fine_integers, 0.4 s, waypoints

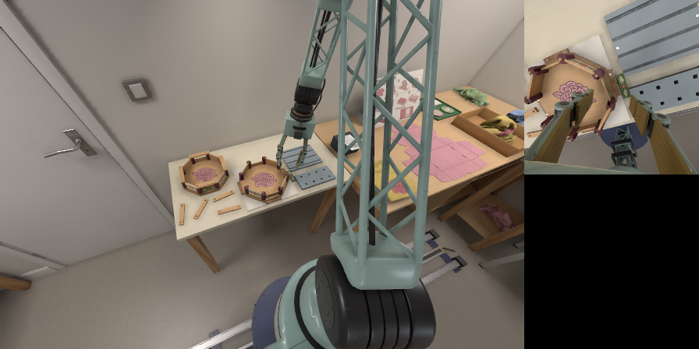R 601 -170 116, -8 14 -99, -47 -88 -9, 79. Camera 51 183 807, 59 -23 -78, -36 -93 0
60077,-16988,11585,-29288,7314,1632,7869

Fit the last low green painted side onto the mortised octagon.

59327,-18826,9718,-25118,12944,3897,8859
